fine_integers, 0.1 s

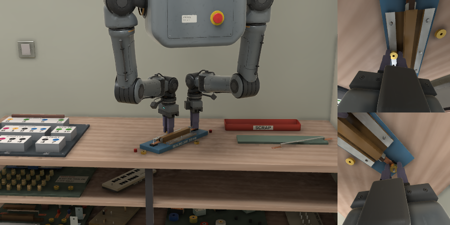R 441 -139 47, 0 0 -100, 100 0 0, 21. L 390 -2 47, 0 1 -100, -94 -35 0, 21. Base. Camera -1661 489 713, 94 -23 -27, -24 -97 -1
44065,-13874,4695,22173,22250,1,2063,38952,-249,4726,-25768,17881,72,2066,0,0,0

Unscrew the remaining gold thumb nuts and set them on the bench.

44055,-13973,4692,16235,26891,7,0,39027,-462,4710,-29347,11123,-66,0,16,-12,-3
